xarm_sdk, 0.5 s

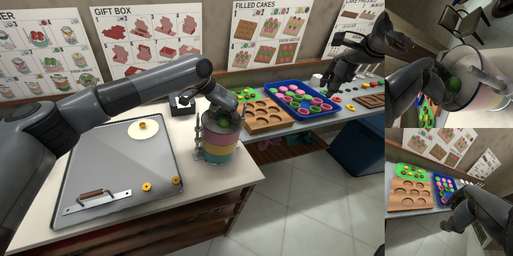R 522 -472 261, 0 -1 -100, 86 -51 0, 42, tips 17 18 124, 26 76 125, 6 76 125, -13 40 67. L 559 -175 138, 21 -16 -96, 42 91 -6, 23, tips 16 -19 123, 26 -74 125, 6 -44 68, -13 -41 60. Base. Head -7 43. Camera 132 -10 514, 72 -9 -69, -12 -99 0
right.set_servo_cartesian([521.6, -472.2, 261.5, 179.8, 0.3, 59.6])
right.set_gripper_position(372)
right.move_thumb(16.8, 17.6, 123.5)
right.move_index(26.2, 76.0, 124.8)
right.move_middle(5.6, 76.1, 124.6)
right.move_ring(-13.1, 40.4, 66.7)
left.set_servo_cartesian([558.8, -175.3, 137.9, -176.4, 15.1, 156.2])
left.set_gripper_position(208)
left.move_thumb(16.3, -19.1, 123.1)
left.move_index(26.0, -73.9, 124.5)
left.move_middle(5.6, -44.4, 68.3)
left.move_ring(-13.3, -41.3, 60.4)
base.move(0.0, 0.0, 0.0)
head.move(-7.0, 43.5)

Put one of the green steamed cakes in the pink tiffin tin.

right.set_servo_cartesian([521.4, -472.2, 261.2, 179.8, 0.3, 59.5])
right.set_gripper_position(369)
right.move_thumb(16.9, 17.4, 123.5)
right.move_index(26.1, 75.9, 124.4)
right.move_middle(5.6, 76.1, 124.2)
right.move_ring(-13.1, 40.4, 67.1)
left.set_servo_cartesian([558.9, -175.2, 138.2, -176.4, 15.1, 156.2])
left.set_gripper_position(263)
left.move_thumb(16.1, -15.7, 123.3)
left.move_index(26.1, -77.3, 124.8)
left.move_middle(5.6, -43.9, 68.7)
left.move_ring(-13.2, -40.8, 60.7)
